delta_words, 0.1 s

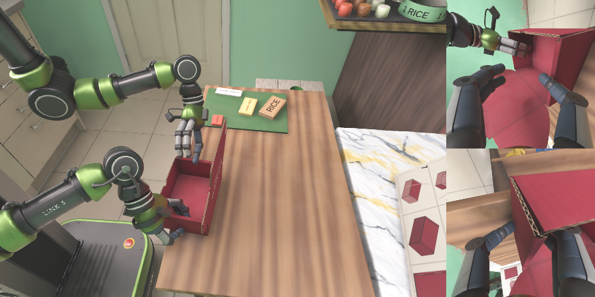R -112 635 298, 45 88 17, 7 -23 97, 20, tips 0 -16 143, 12 23 146, -12 19 147. L -94 543 454, -6 43 -90, 28 87 40, 55, tips 0 39 146, 12 -33 147, -12 -33 147. Base. Camera 663, -1 75 66, 100 1 0

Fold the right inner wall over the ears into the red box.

R left 2 up 1 near 3 tipaway 5 ccw 2 close 17t500513495i500487496m500480492 L right 1 down 3 away 1 tipaway 0 open 25t500524498i500500500m500500500 B500500500
